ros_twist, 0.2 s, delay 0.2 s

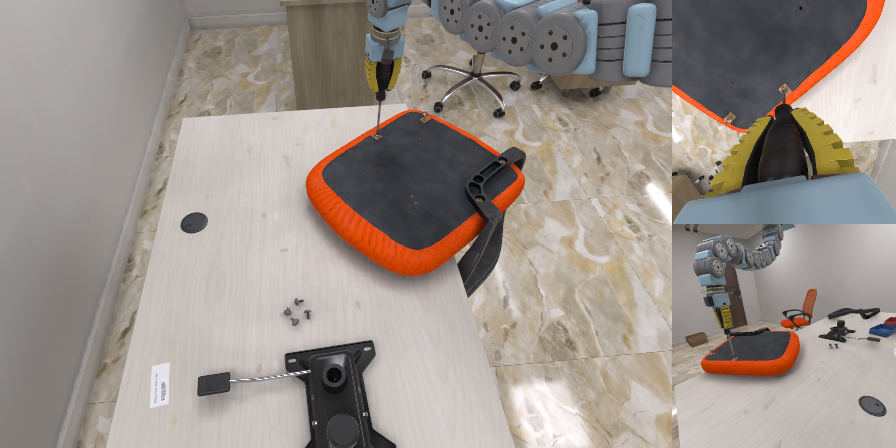R 789 93 236, 1 0 -100, 19 98 0, 18. Base. Camera -20 592 854, 57 -25 -78, -43 -90 -2

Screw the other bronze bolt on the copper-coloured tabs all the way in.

twist: {linear: {x: 0.001, y: -0.001, z: 0.030}, angular: {x: 0.00, y: 0.00, z: 0.00}}
gripper: {position: 0.004}
cmd_vel: {linear: {x: 0.000, y: 0.000}, angular: {z: 0.00}}
